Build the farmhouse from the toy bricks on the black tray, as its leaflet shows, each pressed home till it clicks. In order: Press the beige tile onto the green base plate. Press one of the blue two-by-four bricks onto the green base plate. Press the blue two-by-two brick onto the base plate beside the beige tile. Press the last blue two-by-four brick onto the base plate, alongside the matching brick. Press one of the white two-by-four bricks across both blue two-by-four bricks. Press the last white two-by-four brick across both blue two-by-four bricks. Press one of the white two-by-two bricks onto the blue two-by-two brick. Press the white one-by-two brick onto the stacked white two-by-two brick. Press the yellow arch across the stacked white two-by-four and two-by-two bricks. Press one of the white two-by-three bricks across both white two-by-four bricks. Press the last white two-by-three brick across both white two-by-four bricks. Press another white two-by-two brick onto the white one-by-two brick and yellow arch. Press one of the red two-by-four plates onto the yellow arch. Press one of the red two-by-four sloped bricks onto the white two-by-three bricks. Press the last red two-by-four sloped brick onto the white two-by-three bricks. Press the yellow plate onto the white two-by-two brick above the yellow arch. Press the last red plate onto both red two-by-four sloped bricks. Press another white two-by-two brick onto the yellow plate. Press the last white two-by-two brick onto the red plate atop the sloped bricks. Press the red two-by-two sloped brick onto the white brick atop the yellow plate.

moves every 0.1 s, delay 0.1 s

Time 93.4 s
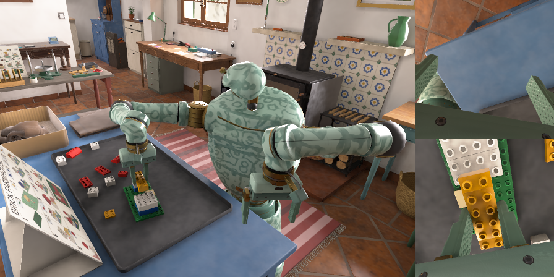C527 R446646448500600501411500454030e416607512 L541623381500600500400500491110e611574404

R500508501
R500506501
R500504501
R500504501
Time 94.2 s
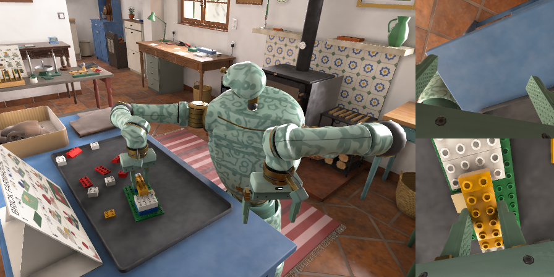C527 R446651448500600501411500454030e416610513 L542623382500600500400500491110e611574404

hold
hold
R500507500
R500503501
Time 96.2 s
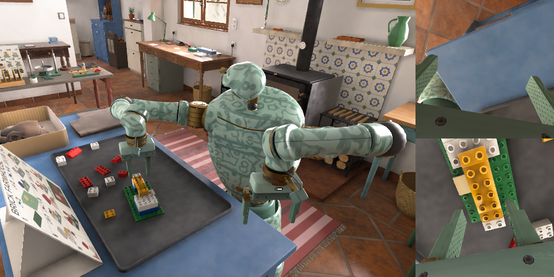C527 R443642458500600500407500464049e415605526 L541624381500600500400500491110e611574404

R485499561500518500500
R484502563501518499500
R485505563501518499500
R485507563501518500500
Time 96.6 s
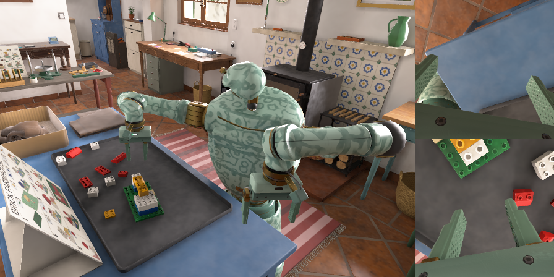C527 R436641480500600499401500486049e417608547 L541623382500600500400500491110e611574404

R485508563501518500500e534517559
R484509563501518500500e542509557
R484510564501518500500e550499556
R484512564502518500500e555491550
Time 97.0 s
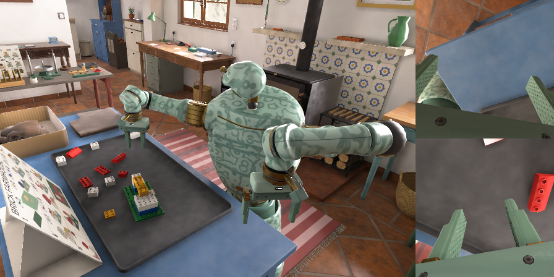C527 R429644506501600499401501513049e431616575 L541623382500600500400500491110e611574404

R484511563501518501500e558486543
R484511564501517501500e556486534
R484511564501517501500e550494525
R484512564501518500500e541506517
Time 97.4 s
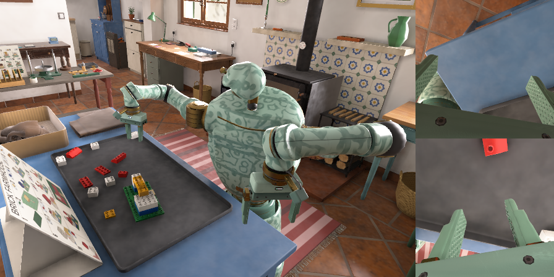C527 R421648532501600499408501538049e455613594 L541623382500600500400500491110e611574404

R485512563501518500500e532511511
R487512555501516501500e524510507
R489512545501514501500e516507504
R492511531501511500500e509506502
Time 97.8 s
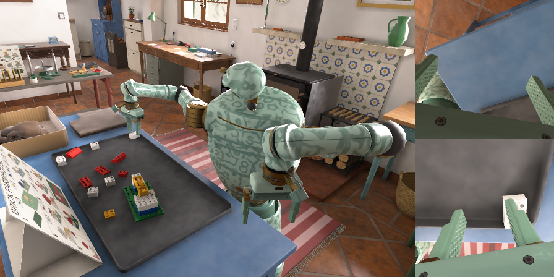C527 R414653557500600499420501560049e469618601 L541623382500600500400500491110e611574404

R495510519501507500500
R498506509
R499503504
hold
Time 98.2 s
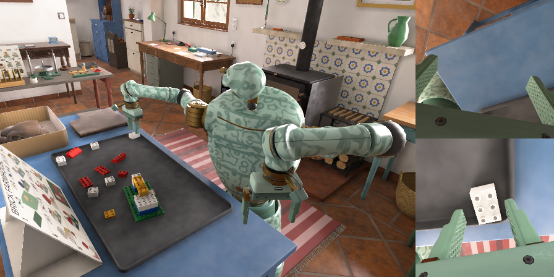C527 R411656566500600499427501569049e472621601 L541623382500600500400500491110e611574404

hold
R500504500
R500506501
R500508501
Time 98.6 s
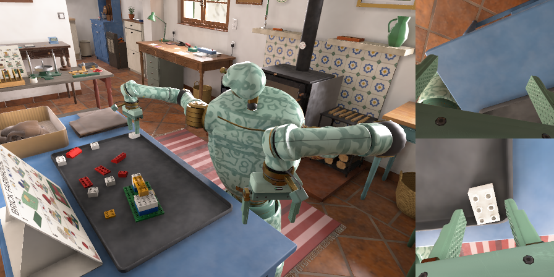C527 R411657566500600500427500569049e472622601 L541623382500600500400500491110e611574404

R500510501
R500509500
R500506500
hold
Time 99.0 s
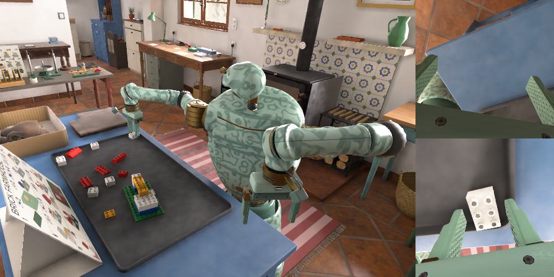C527 R410660567500600500427500569049e472624601 L541623382500600500400500491110e611574404

R501502500500500500460
R501502500500500500460
R500502501500500500460
R500501501500500500490
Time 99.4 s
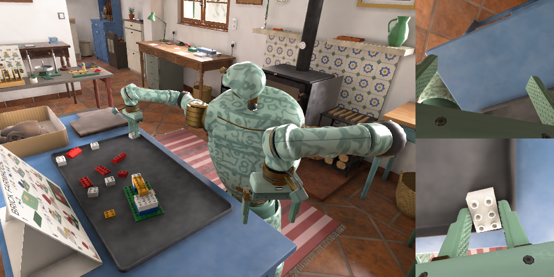C527 R411661567500600500427500569030e472624601 L541623382500600500400500491110e611574404

R500500500500500500490
R500493500500500500490
R501486499e498487501
R502484493500498500500
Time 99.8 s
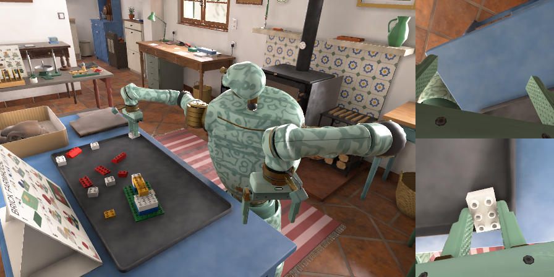C527 R410659567500600500427500568030e472623601 L541623382500600500400500491110e611574404

R504485484500495500500
R508486468500490500500
R512487452500486500500e482481496
R514488442500485500500e473482492
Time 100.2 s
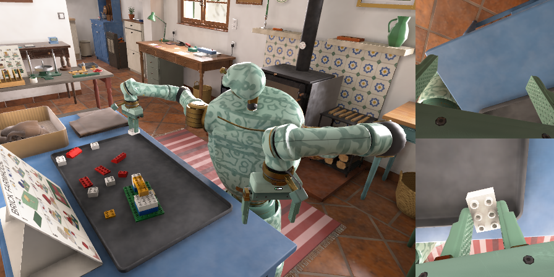C527 R413652559500600500422500563030e470617601 L541623382500600500400500491110e611574404

R515489437499484500500e465482487
R516490435499484499500e458482482
R517491435499484499500e453484476
R517492435499484500500e449487467
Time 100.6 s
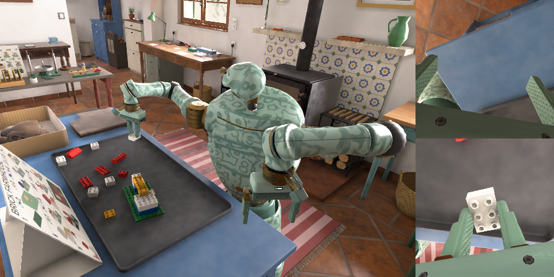C527 R420647534500600501410499543030e455610595 L541623382500600500400500491110e611574404

R516493435499484500500e446491459
R516493434499484500500e444497449
R516493434499484499500e444506437
R517495435499484499500
